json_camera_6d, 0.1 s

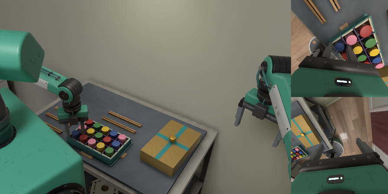R 326 102 823, -5 82 58, 72 43 -55, 110. L -286 145 1139, -5 82 57, 97 -10 23, 46. Base. Camera 858, 5 -81 -58
{"right": {"position": [0.326, 0.102, 0.823], "rotation": [0.696, -0.385, 0.607, 0.717, 0.433, -0.547], "gripper": 0.110}, "left": {"position": [-0.286, 0.145, 1.139], "rotation": [-0.240, -0.568, 0.788, 0.970, -0.097, 0.225], "gripper": 0.046}, "base": [0.000, 0.000, 0.000]}

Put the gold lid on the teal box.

{"right": {"position": [0.326, 0.102, 0.823], "rotation": [0.696, -0.385, 0.607, 0.717, 0.432, -0.548], "gripper": 0.110}, "left": {"position": [-0.281, 0.122, 1.122], "rotation": [-0.239, -0.568, 0.788, 0.970, -0.097, 0.225], "gripper": 0.046}, "base": [0.000, 0.000, 0.000]}
